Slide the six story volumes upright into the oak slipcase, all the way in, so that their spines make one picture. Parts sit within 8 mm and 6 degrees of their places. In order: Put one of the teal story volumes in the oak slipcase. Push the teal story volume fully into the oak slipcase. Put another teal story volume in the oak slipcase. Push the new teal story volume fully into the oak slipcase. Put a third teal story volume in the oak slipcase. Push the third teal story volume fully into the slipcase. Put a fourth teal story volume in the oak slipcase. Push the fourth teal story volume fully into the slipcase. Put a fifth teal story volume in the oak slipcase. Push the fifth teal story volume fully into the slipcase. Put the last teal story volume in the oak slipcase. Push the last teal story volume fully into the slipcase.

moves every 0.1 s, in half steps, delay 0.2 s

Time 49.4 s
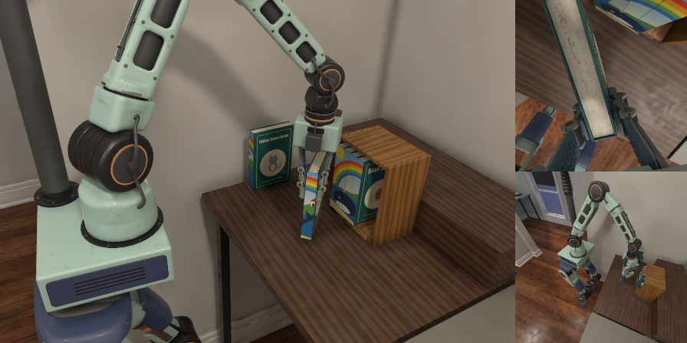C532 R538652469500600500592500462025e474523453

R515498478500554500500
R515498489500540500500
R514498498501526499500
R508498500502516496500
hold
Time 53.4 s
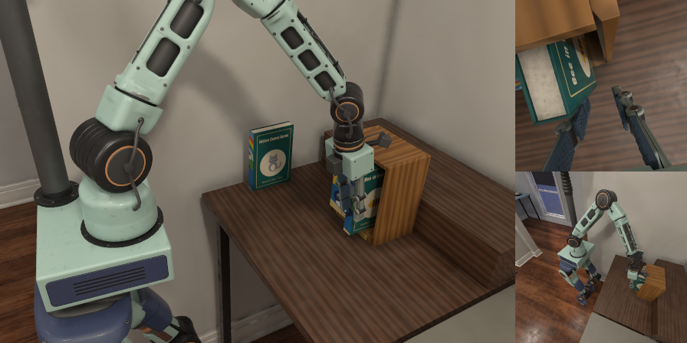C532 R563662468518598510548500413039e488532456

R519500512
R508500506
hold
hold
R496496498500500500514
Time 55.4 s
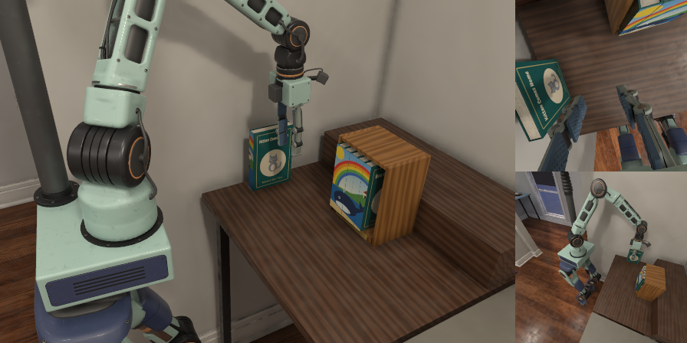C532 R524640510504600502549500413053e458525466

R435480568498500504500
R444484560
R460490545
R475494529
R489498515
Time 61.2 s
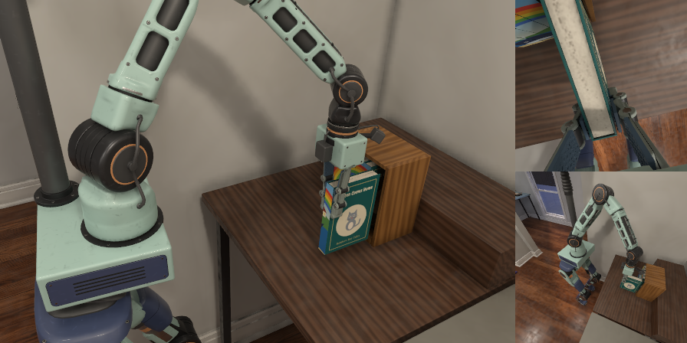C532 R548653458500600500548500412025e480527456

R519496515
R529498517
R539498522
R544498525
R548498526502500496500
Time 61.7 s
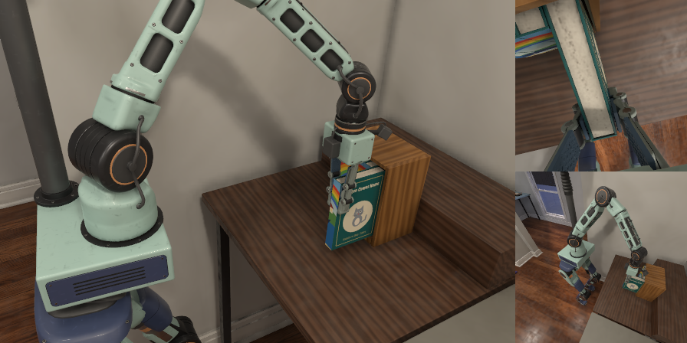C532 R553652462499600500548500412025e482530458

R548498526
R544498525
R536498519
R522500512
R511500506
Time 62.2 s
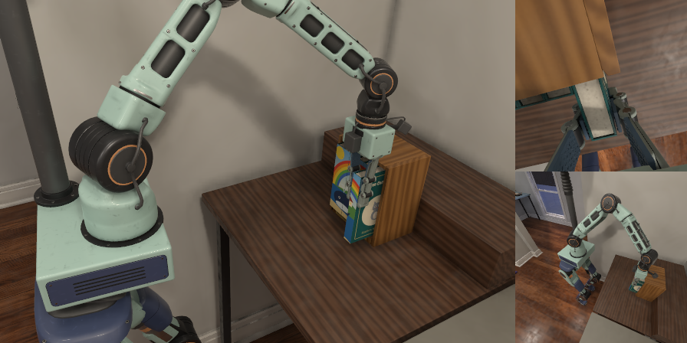C532 R565653468500600500548500412025e490537462

hold
hold
hold
R500502500500500500513
hold
hold
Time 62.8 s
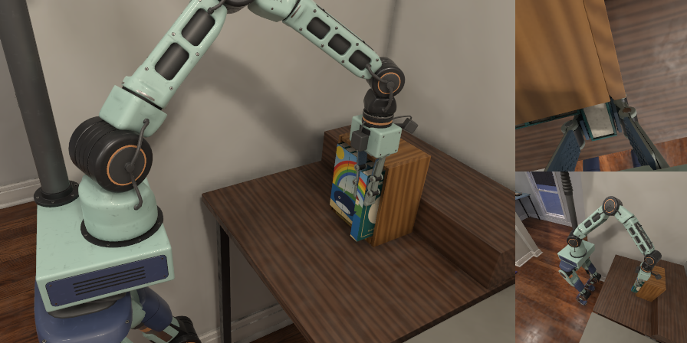C532 R568653470500600500548500412025e492539463

hold
hold
hold
R494504497502500496500
R482514489506500489500
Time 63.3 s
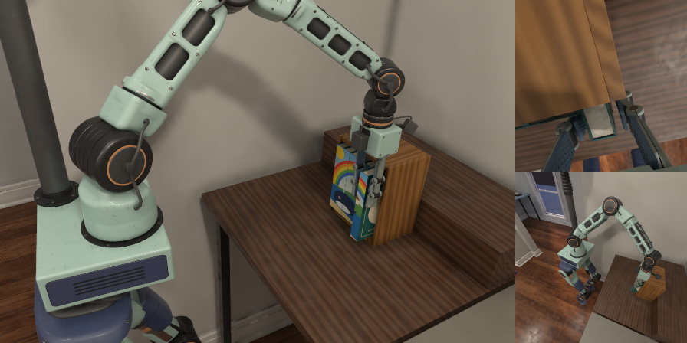C532 R568653470500600500548500412039e492539463

R468526483512500484500
R459534478515500478500
R461532487511500479500
R470522509505500487500
R489514526e491502514
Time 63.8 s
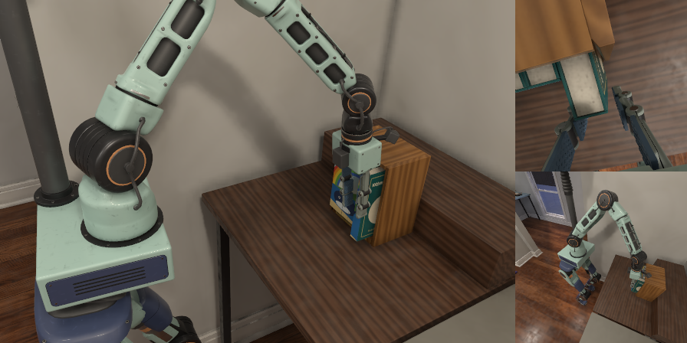C532 R560660466516598509548500412039e485530456

R514506530500500500500e503514524
R531502525e513520520
R536500521e518520516
R533500518e515518513
R523500514
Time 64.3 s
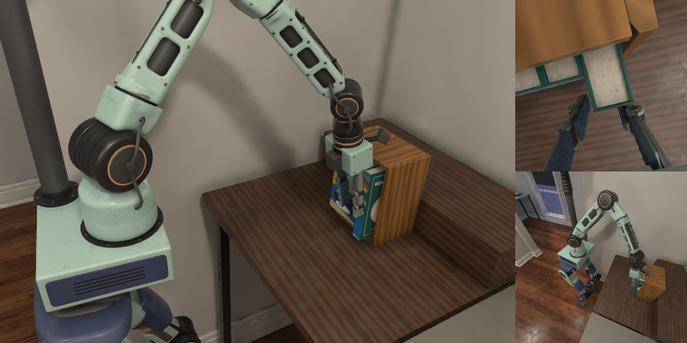C532 R563662473518598510548500412039e486532459

R515500508501500499500
hold
hold
R487488498500500497540
R472476496502500496540
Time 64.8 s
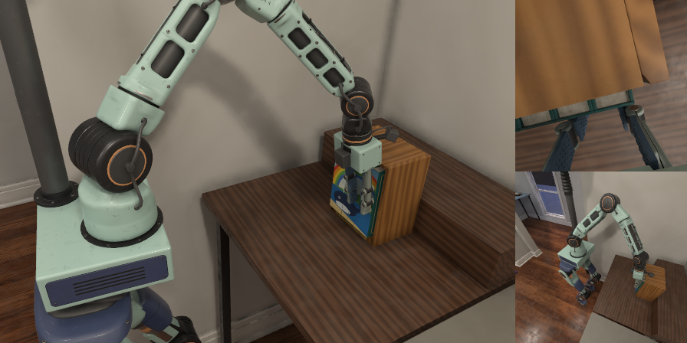C532 R567662475518598510548500412039e488535461

R454460494503500494540
R445450490505500493540
R440444490506500492540
R440446490505500493540
R451456491503500494540
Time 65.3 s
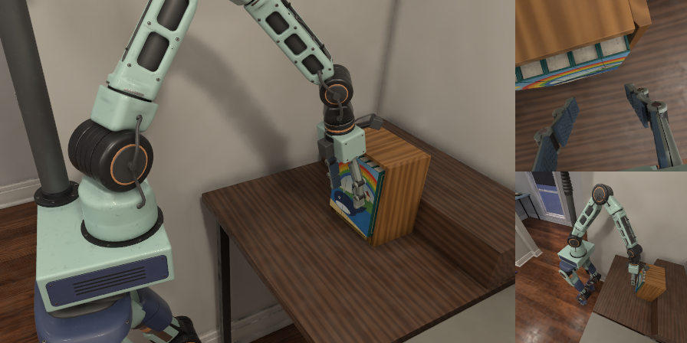C532 R557652473523597513548500412084e478527456

R465470494502500496533
R483486496
R497496500
hold
R500500500
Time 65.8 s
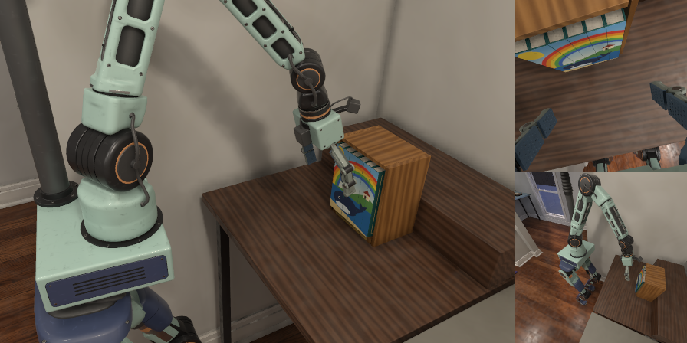C532 R547643472528595515548500412138e464518446

hold
hold
hold
hold
hold
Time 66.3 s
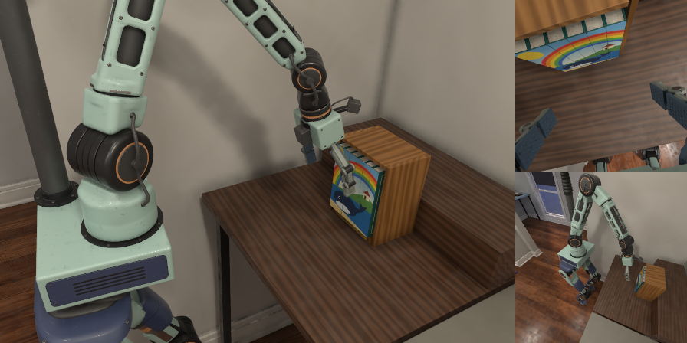C532 R547643472527595515548500412138e464518446

hold
hold
hold
hold
hold
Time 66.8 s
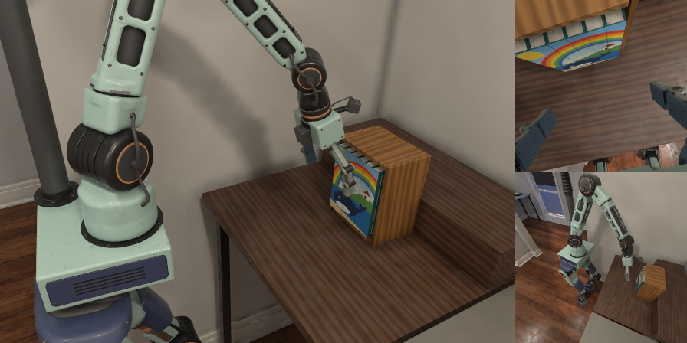C532 R547643472527595515548500412138e465518446

done
